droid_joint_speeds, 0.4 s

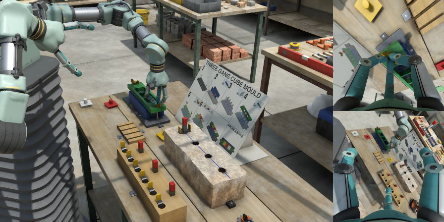R joints 69 35 -20 136 -114 110 -107, 359 -69 466, 19 79 -58, 97 -23 2, 142, tips 0 -82 147, 71 41 147, -71 41 147. L joints 86 50 -106 93 -118 84 -129, 514 320 105, 1 0 -100, -85 -53 -1, 7, tips 0 11 144, 3 -9 145, -13 -2 144. Torso joints 455. Base. Camera 881 -1012 831, -21 85 -49, 97 24 0

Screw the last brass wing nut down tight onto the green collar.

[0.00, 0.00, 0.00, 0.00, 0.00, 0.00, 0.00, 0.00, 0.000, 0.000, 0.000, 0.000, 0.000, 0.000, 0.000, 0.000, 0.000, 0.01, 0.00, 0.01, 0.00, 0.00, -0.01, 0.01, 0.81, 0.000, 0.000, 0.000, 0.000, 0.000, 0.000, 0.000, 0.000, 0.000, 0.000, 0.000, 0.000, 0.000]
